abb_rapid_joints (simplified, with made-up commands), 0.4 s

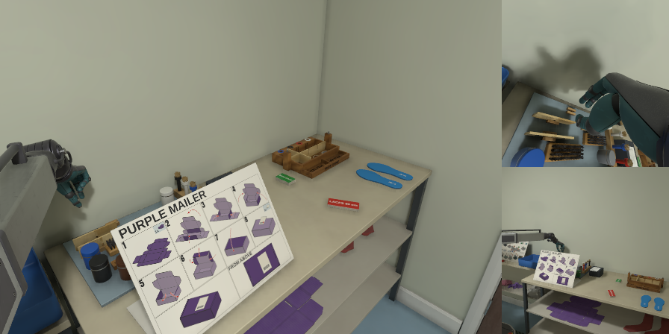R joints 24 87 267 -7 -46 -5, 838 -369 178, -1 -19 -98, 94 -34 6, 22, tips 14 29 122, 23 66 123, 6 67 123, -9 31 78, -18 33 70. Torso joints 706. Base. Camera -71 -193 675, 65 -61 -46, -69 -72 -2
MoveAbsJ [24.3,86.9,266.6,-7.4,-45.8,-4.6], v10, fine, tool0;
g_MoveTo 22.4;
Set_thumb [14.0,29.2,122.0];
Set_index [22.8,66.2,123.1];
Set_middle [5.6,66.9,123.2];
Set_ring [-8.6,31.1,78.5];
Set_little [-18.4,32.6,70.2];
Set_torso [706.4];
Set_base [0.0,0.0,0.0];

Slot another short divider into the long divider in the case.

MoveAbsJ [27.8,83.5,296.2,4.2,-44.1,-24.8], v300, fine, tool0;
g_MoveTo 12.8;
Set_thumb [15.5,36.7,120.4];
Set_index [23.4,60.9,122.3];
Set_middle [6.1,62.5,122.0];
Set_ring [-8.6,30.6,76.1];
Set_little [-17.2,32.1,69.0];
Set_base [-0.2,-0.1,0.0];
